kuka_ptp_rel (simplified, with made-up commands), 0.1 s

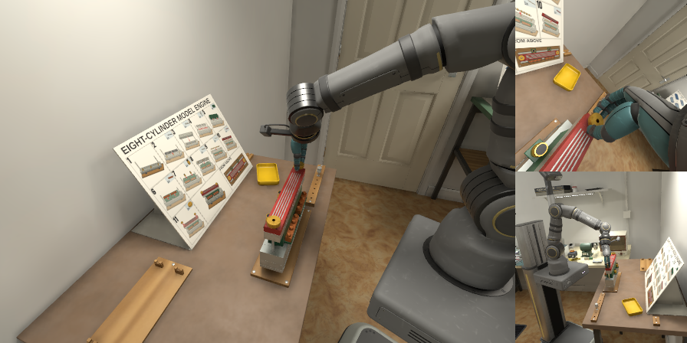R joints -22 8 -3 113 -41 63 105, 449 30 174, 0 1 -100, 42 -91 -1, 20, tips 13 22 104, 20 54 105, 5 56 105. Torso joints 535. Base. Camera 151 532 521, 55 -63 -54, -76 -65 -1

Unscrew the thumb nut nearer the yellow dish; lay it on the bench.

PTP_REL {A1 1.06, A2 -2.81, A3 -2.09, A4 2.96, A5 3.40, A6 -8.60, A7 -14.90}
GRIP(5.5)
